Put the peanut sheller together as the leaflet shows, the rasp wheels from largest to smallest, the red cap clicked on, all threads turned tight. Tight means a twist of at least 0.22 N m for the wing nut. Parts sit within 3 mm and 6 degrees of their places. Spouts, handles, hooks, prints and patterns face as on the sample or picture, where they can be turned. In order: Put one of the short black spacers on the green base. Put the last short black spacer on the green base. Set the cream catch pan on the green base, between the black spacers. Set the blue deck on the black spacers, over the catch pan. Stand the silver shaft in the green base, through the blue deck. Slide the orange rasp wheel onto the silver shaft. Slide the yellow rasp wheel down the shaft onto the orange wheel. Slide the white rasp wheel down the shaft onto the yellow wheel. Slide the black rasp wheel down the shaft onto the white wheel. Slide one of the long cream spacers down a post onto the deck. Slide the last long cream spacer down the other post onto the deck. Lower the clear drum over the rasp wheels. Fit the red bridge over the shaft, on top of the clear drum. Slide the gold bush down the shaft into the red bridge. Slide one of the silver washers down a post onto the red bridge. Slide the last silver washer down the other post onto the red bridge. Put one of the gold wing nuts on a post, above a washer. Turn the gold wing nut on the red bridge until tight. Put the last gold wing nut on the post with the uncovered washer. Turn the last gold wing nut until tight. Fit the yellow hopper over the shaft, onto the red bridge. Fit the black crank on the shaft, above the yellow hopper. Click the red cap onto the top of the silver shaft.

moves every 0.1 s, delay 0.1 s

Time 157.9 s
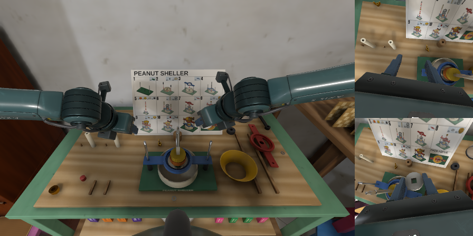C540 R515578347478577560593497537043e595509295 L448589347507583555598503482060e379524285 E500540

R470470481504518502500e459475511 L464529521497509500500
R469474480505518502500e453475511 L465530520497509500500
R468479480505516502500e450480510 L467529518497508500500
R471487482504514502500e453485507 L471525516498507499500
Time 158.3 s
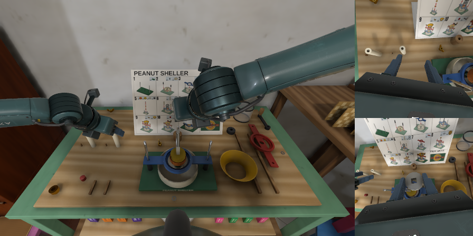C540 R502566338493572569599498512043e576500300 L433602355514586549595502470060e374530280 E500540

R482501489503508502500 L479518512499506499500
R493510497 L487511507499504500500
R500509500 L495505503
L499501501
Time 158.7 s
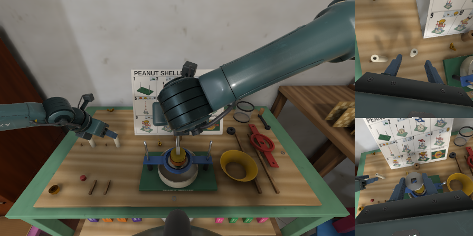C540 R497567336497570571600500505043e567499301 L427607359518587547593500464060e373532279 E500540

R500501500500500500500
hold
hold
hold
hold
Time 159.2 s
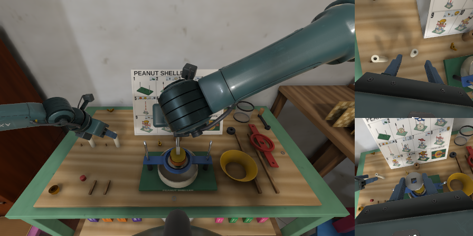C540 R497568336496570571600500505043e567499302 L427607359518587547593501464060e373532279 E500540

hold
R500507500
R500514500500501500500
R500518500
R500518500
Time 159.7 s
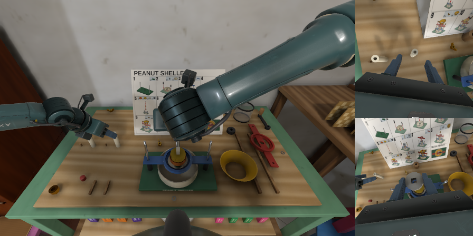C540 R497573336497570571600500504043e565502304 L427607359518587547593501464060e373532279 E500540

R500519499
R500521500e493509506
R500528500e491513508
R500535500e490520510
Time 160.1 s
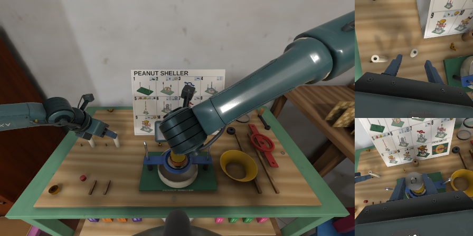C540 R497583336497570571600500504043e562507307 L427607359518587547593501464060e373532279 E500540

R500532500e491520509
R500526500e493516507
R500523499
R500524499
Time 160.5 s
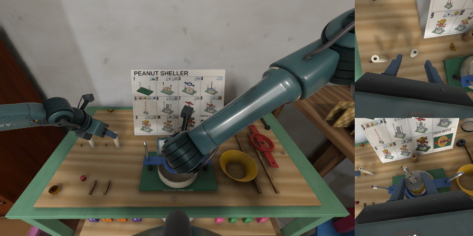C540 R497595336497570571600500504043e559515310 L427607359518587547593501464060e373532279 E500540

R501520500
R500514500
hold
R500502500
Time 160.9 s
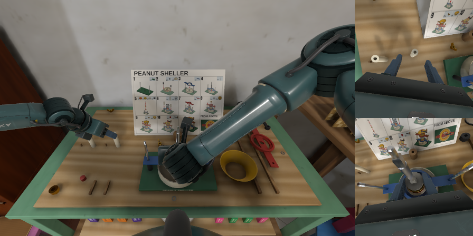C540 R497602336497570572600500504043e557520312 L427608359517587547593501464060e373532279 E500540

hold
hold
R500501500499500500511
hold
R500500500500500500500
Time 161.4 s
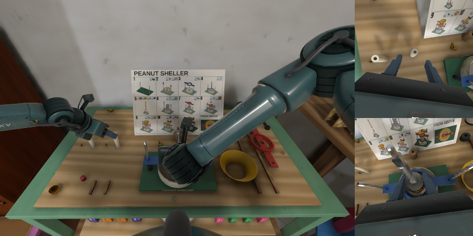C540 R497602336497570571600500504052e557520312 L427608359518587547593501464060e373532279 E500540

hold
R500500500
hold
hold
R500494495
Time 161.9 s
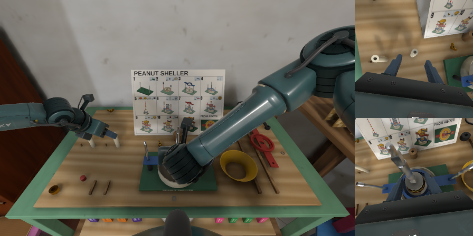C540 R497602336497570571600500504054e557520312 L427608359518587547593501464060e373532279 E500540

R501488490
R501482487e501485496
R501477490500499500500e503481494
R500470505500497500500e513477491
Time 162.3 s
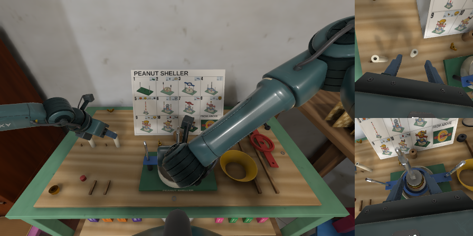C540 R497595331496570571600500505054e558514310 L427608359518587547593501464060e373532279 E500540

R500464522499495500500
R501462532499494500500
R504464534500493500500
R513474535500493500500e530489487
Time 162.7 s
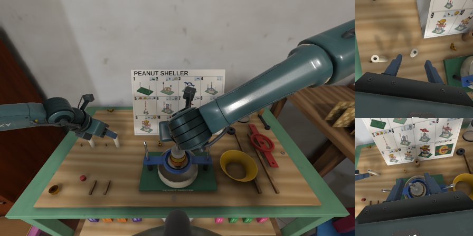C540 R498579343491571570599500514054e570506305 L427607359518587547593501464060e373532279 E500540

R523486536500494500500e533497488
R533504531500495500500e535508491
R538518524500496500500e535515493
R539526518500497500500e532519493
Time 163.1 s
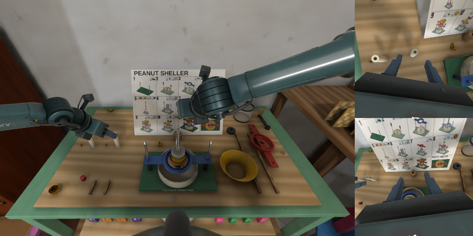C540 R511579356485571569598500521054e584508300 L427608359518587547593501464060e373532279 E500540

R539529516500498500500
R539530515500498500500e534531491
R539529516501498500500e535536489
R539529516501498500500e531534487
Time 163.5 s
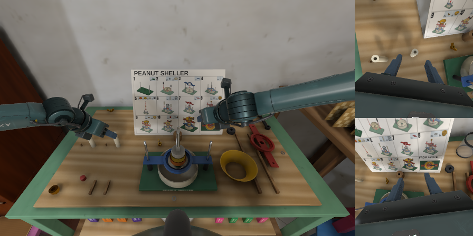C540 R528592363483571568597499525054e598520296 L427607359518587547593501464060e373532279 E500540

R539528516500498500500e527530485
R539528515500498500500e521527486
R539529515500498500500e518525486
R539529516500497500500e515523487 Le500497500
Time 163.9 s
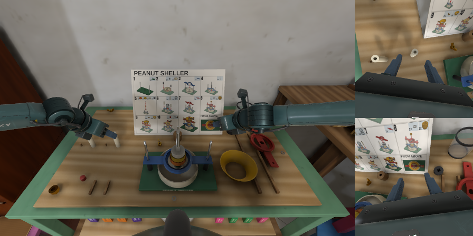C540 R545604369481571568596499528054e608532290 L427607359518587547593501464060e373532279 E500540

R539528516
R536525514501498500500
R531523512e504514494
R523517510500499500500
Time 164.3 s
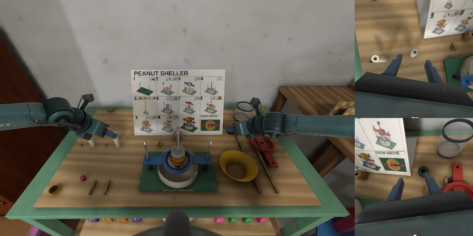C540 R561616375479571567595499531054e612539287 L427607359518587547593501464060e373532279 E500540

R516512507500499500500
R508505504
hold
hold
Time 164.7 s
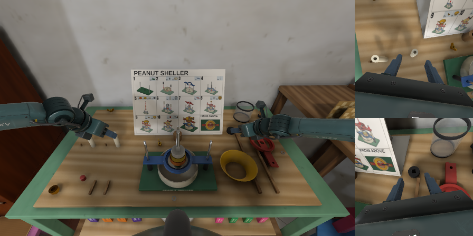C540 R565619377478571567595499532054e612540287 L427607359518587547593501464060e373532279 E500540

hold
hold
hold
R499500499
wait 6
R499504504500500500497
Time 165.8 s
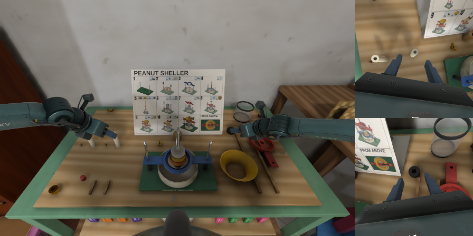C540 R565619377478571567595499532054e612540287 L427607359518587547593501464060e373532279 E500540

R497509508
R495514513
R495517516
R495516515
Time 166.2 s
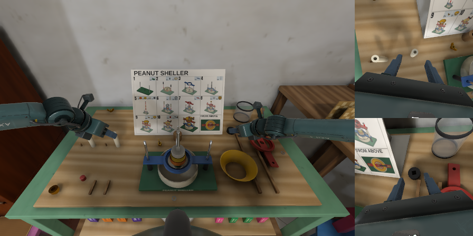C540 R564622380478571567595499532051e609542290 L427607359517587547593501464060e373532279 E500540

R496513512
R497510510
R497508508
hold
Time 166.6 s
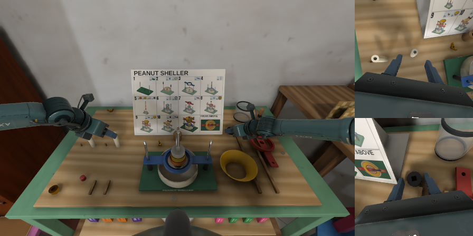C540 R562629386478571567595499532051e602547296 L427607359517587547593501464060e373532279 E500540

hold
hold
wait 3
R501501500
hold
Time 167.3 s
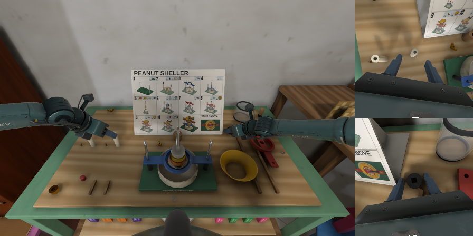C540 R562629387478571567595499532051e602547296 L427607359518587547593501464060e373532279 E500540

hold
hold
R500500500500500500497
hold
R500500500500500500497
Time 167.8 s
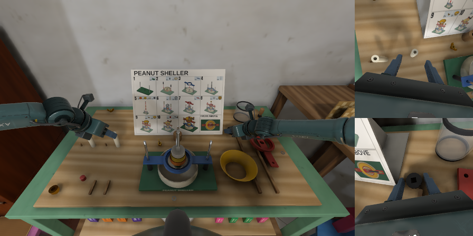C540 R562630387478571567595499532048e602547296 L427607359518587547593501464060e373532279 E500540

R500500500500500500497
R500500500500500500497
R500500500500500500497
R500500500500500500497
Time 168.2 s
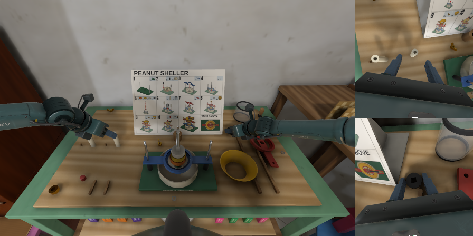C540 R562630387478571567595499532042e602547296 L427607359518587547593501464060e373532279 E500540

R500500500500500500497
R500500500500500500497
R500500500500500500497
hold
R500500500500500500497
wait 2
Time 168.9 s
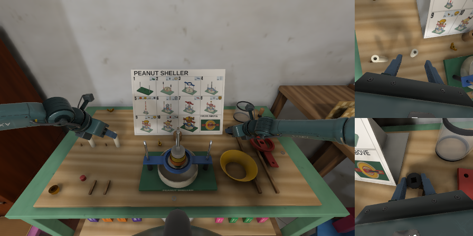C540 R562630387478571567595499532037e602547296 L427607359518587547593501464060e373532279 E500540

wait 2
R500492500e500491501
R499484499
R495475495500501500500
R490470488500502500500
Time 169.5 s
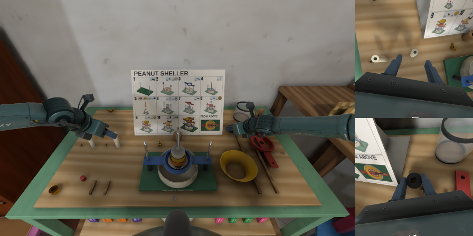C540 R561624386479571567595499531037e603543295 L427608359518587547593501464060e373532279 E500540

R484464482500503500500e514484489
R480462477499504500500
R477463475499504499500
R475464475500504500500
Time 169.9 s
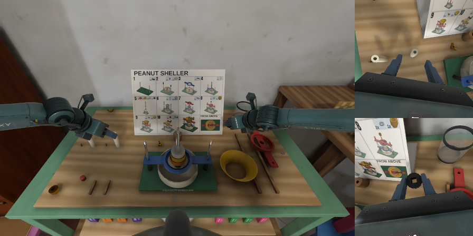C540 R553608377483571568597499526037e609536290 L427607359518587547593501464060e373532279 E500540

R473466475500504500500
R471469474499504500500e497485502
R468471474499505500500e490484508
R466473475500505500500e487486511
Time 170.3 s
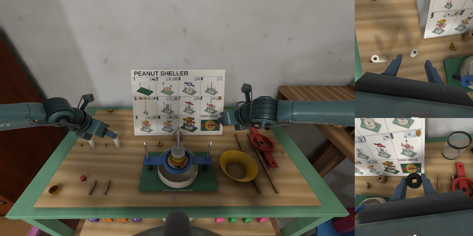C540 R540594366487571569598499519037e608531291 L427608359518587547593501464060e373532279 E500540

R465475475500505500500e483488514
R465475475500505500500e479486516
R464475475500505500500e475485517
R464476475500505500500e470484518
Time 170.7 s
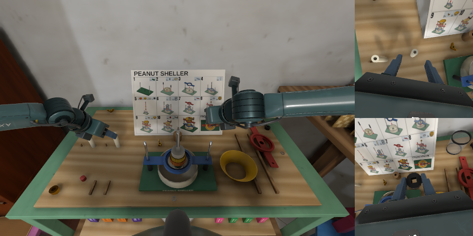C540 R525582355492571570599499512037e599525297 L427608359517587547593501464060e373532279 E500540

R464476474500505500500e468483517
R464475474500505500500e465482516
R464475475500505500500e462483515
R464476476500504500500e460481512
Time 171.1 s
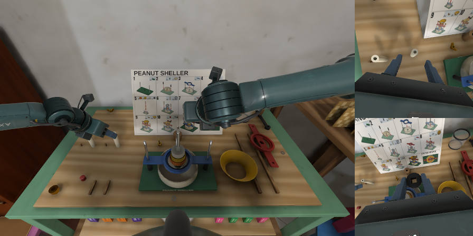C540 R509571344498571571600499504037e584517304 L427607359518587547593501464060e373532279 E500540

R467480476500504500500
R471486479501504500500
R482498488
R494509496500501500500
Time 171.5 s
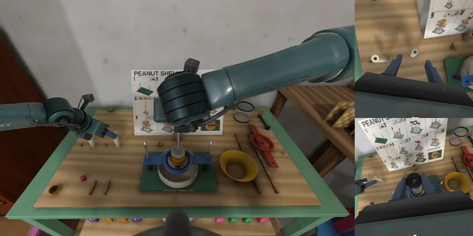C540 R497565336501570571600499499037e571512307 L427608359517587547593501464060e373532279 E500540

R500509500
hold
hold
hold
hold
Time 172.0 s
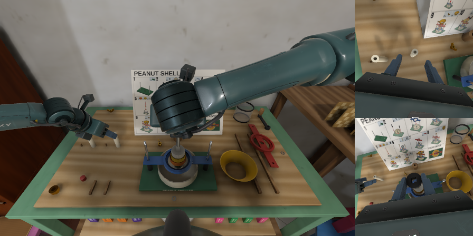C540 R497568335502570571600499498037e568513308 L427608359518587547593501464060e373532279 E500540

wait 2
R500506500
R500512501
R500516501
R499517500
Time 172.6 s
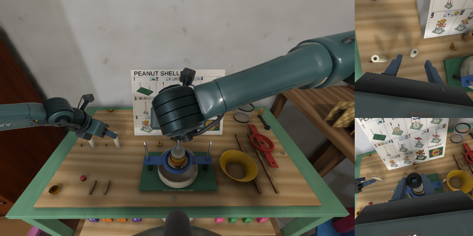C540 R497572336502570571600499498037e568516309 L427608359518587547593501464060e373532279 E500540

R500517500
R500517500
R500522500
R500528500e496513504
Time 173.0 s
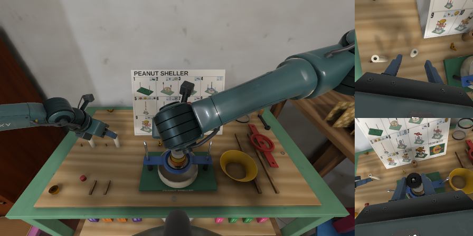C540 R497579336502570571600499499037e566521311 L427608359518587547593501464060e373532279 E500540

R500531500e494513504
R500529500
R500524499
R500519499
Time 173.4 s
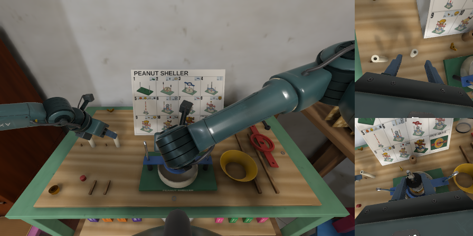C540 R497592336502570571600499499037e564527313 L427607359518587547593501464060e373532279 E500540

R500514500500499501500
R500510500
R500505500
hold
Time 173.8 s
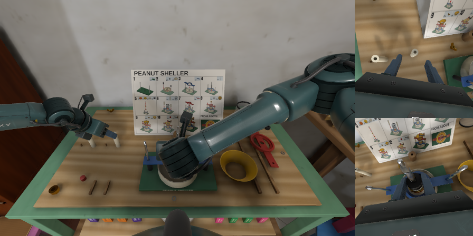C540 R497597336500570571600500499037e564530313 L427607359517587547593501464060e373532279 E500540

R500501500
hold
R500501500500500500511
hold
hold
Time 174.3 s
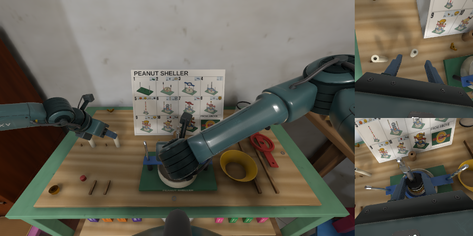C540 R497598336500570571600500499048e563530313 L427608359518587547593501464060e373532279 E500540

hold
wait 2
L501505503500500500497
L502511506
L504517509
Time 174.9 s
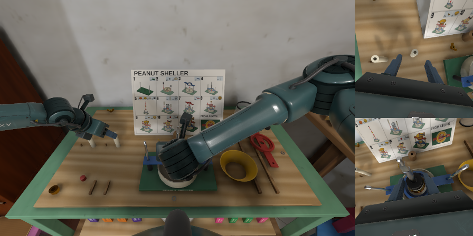C540 R497598336500570571600500499048e563530313 L427609360517587547593501464057e374533281 E500540

L504520511500500500497
L504519511
L504516509501500500497
L503513507
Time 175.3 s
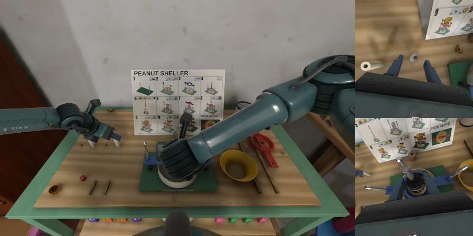C540 R497598336500570571600500499048e563530313 L429617364517587547593501464051e378536286 E500540

L502510505500500500497
L501505503
L500501501500500500497
hold
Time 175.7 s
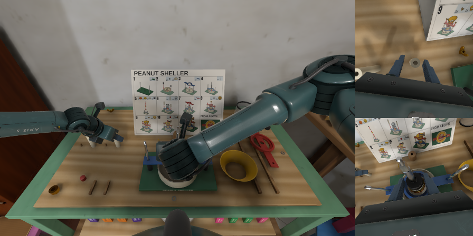C540 R497598336500570571600500499048e563530313 L429621366517587547593501464045e379537288 E500540

L500500500500500500497
hold
L500500500500500500496
hold
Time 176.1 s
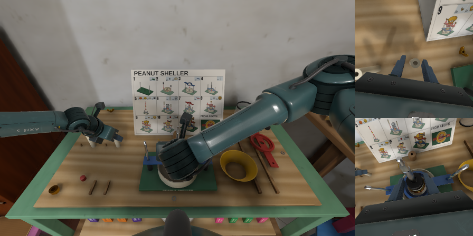C540 R497598336500570571600500499048e563530313 L429620366517587547593501464039e379537288 E500540

L500500500500500500496
hold
L500500500500500500496
hold
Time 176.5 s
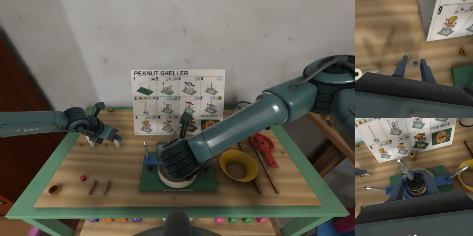C540 R497598336500570571600500499048e563530313 L429620366517587547593501464034e379537288 E500540

L500500500500500500496
hold
L500500500500500500496
hold
